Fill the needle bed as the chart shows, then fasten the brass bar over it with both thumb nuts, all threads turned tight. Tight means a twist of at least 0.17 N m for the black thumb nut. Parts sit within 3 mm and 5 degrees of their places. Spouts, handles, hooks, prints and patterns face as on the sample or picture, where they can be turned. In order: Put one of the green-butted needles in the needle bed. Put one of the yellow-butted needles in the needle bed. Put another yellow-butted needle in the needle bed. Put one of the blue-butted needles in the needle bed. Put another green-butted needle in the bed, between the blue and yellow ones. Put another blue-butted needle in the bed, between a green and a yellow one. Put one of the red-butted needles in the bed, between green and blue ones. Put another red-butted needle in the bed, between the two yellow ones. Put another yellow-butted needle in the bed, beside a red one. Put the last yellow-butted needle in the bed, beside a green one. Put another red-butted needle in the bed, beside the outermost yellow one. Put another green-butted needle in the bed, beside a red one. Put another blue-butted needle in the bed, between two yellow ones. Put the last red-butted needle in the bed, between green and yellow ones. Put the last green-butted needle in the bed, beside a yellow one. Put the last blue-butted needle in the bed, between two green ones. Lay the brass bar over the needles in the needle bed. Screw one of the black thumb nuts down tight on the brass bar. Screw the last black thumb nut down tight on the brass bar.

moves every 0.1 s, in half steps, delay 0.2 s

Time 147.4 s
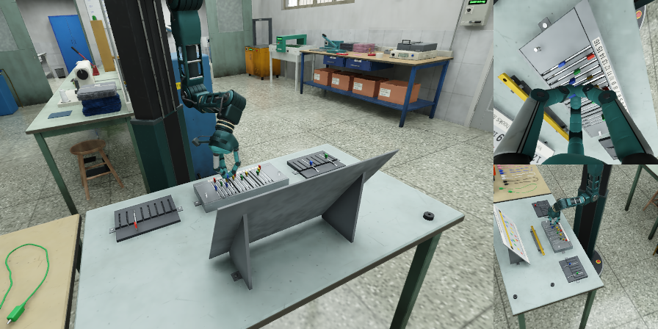C528 R476616452499600499557501582001t500490652i505503651m492505652e443562517

R504524501i496497497m508492494
R500518500i496497497m508492494
R500510500m508492494
Ri496497498m508492495
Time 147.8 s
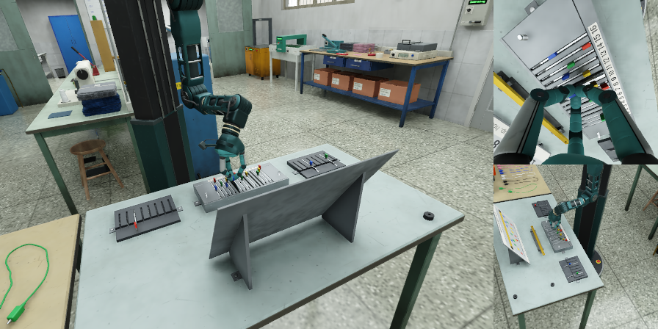C528 R479620453500600500557500582001t500490652i506503651m492505652e444562516

Ri496497498m508492495
Ri496497498m508492495
Rt499508496i496497498m508492494
Ri496497498m508492494
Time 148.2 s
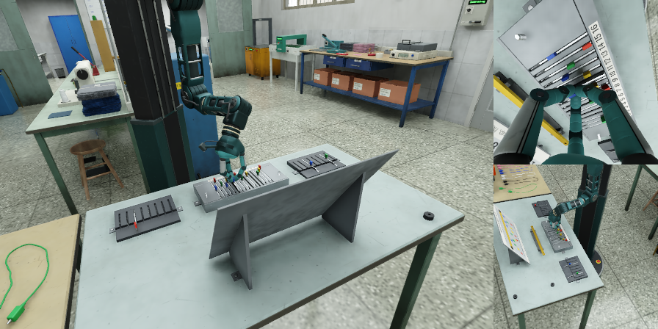C528 R479621453500600500557500582001t500490652i506503651m492505652e444562516

Ri496497498m508492494
R500500502498500500500i496497498m507492495
R499502506496500499500m507492494
R499506506495500497500m508491494
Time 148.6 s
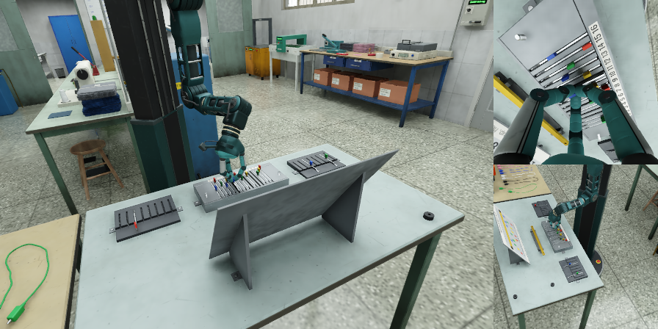C528 R479621453500600500557500582001t500490652i506503652m492505652e444562516

R499508504t499508496i497497498m508491494
R500510500498502498500t499508496i497497498m508491495
R500512500t499508496i497497498m508491495
R500512500500500500500t499508496i497497498m508491495
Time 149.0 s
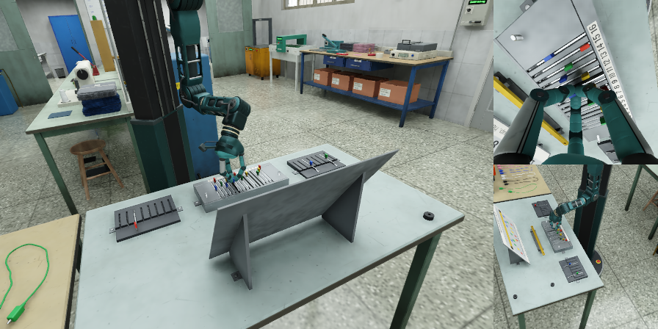C528 R479622454502600497558501582001t500490652i506503652m492505652e442562517

R500508500t499508496i497497498m508491494
Rt499508496i497497498m508491494
Rt499508496i497497498m508491494
Rt499508496i497497498m507491494
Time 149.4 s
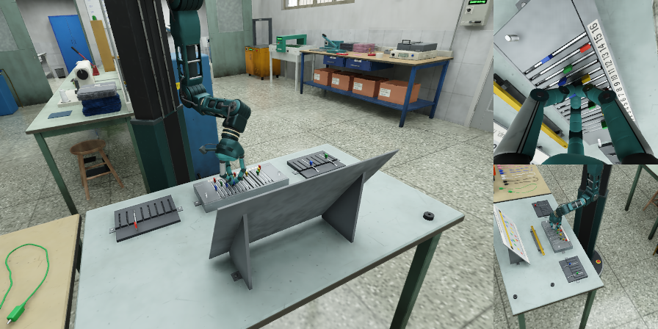C528 R479624454502600497558502582001t500490652i506503652m492505652e442562517

Rt499506497i498498499m506493496
Rt500502499i499499500m502497499
R500502500t500499500i501500500m499500500
Rt500499500
Rt500498500i502501500m499501500
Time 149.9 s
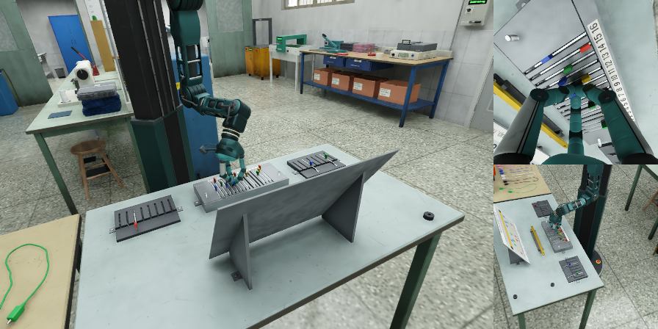C528 R479624454502600497558502582002t500490652i506503652m492505652e442562517

Rt500498500i502501500m498501500
Rt500496500i504502500m497502500
hold
Rt500499500i505503500m497502500
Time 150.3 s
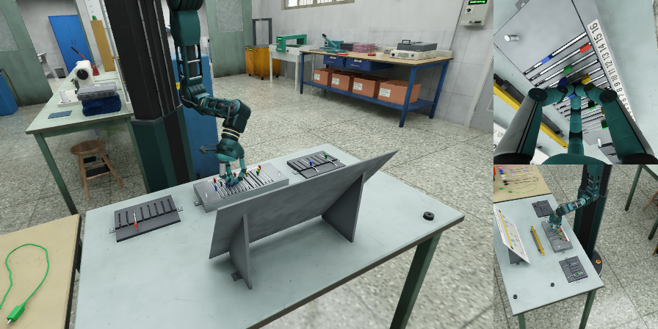C528 R479624454502600497558502582006t500487652i507504652m490506653e442562517

hold
hold
Rt500499500
R500498500
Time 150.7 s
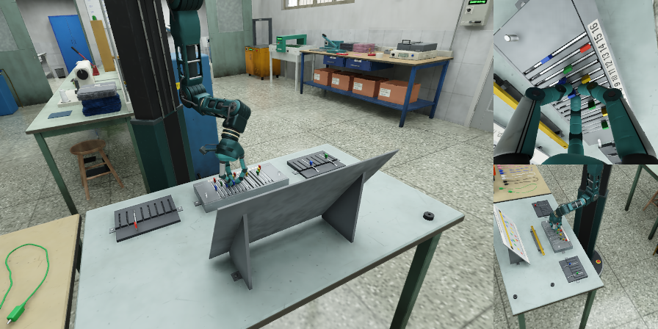C528 R479624454502600497558502582013t500485652i512507652m487508652e442562517

R500494500
R500488500
R500478500
R498470498
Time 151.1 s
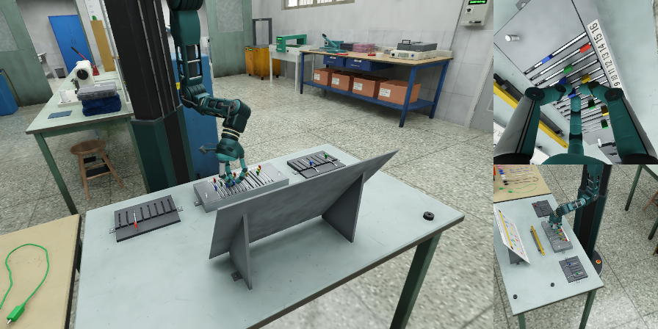C528 R479624454502600497558502582015t500484652i513508652m486508653e442562517

R484474489
R465486478
R440494461
R419498446500500502500
